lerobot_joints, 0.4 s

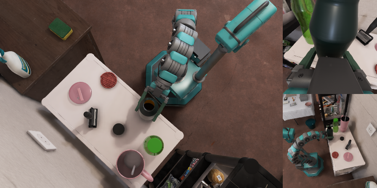R joints -38 -7 4 20 -29 21 19, 464 133 978, 85 25 -46, 28 -96 0, 75. Torso joints 113. Camera 568 212 1974, -15 -15 -98, -73 68 0
{"j1.pos": -37.5, "j2.pos": -7.0, "j3.pos": 4.2, "j4.pos": 19.8, "j5.pos": -28.7, "j6.pos": 20.8, "j7.pos": 18.6, "grip.pos": 94, "t1.pos": 112.6}

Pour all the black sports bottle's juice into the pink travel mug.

{"j1.pos": -37.2, "j2.pos": -3.8, "j3.pos": 2.6, "j4.pos": 15.7, "j5.pos": -31.5, "j6.pos": 23.7, "j7.pos": 12.4, "grip.pos": 88, "t1.pos": 112.8}
